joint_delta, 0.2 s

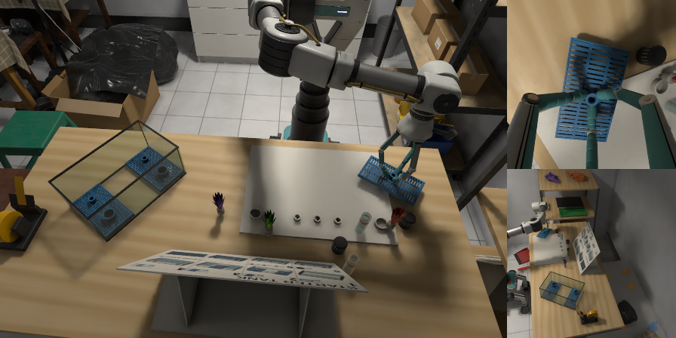R joints 109 -8 -99 78 -88 84 -49, 494 226 50, 18 -4 -98, 68 -72 15, 15, tips 0 -13 199, 12 8 199, -11 8 199. Torso joints 239. Base. Camera 1099 -83 795, -61 -10 -79, -14 99 -2

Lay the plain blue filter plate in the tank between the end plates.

R524577502568517511487485t500512496i484489493m516490493 T499 B500500500
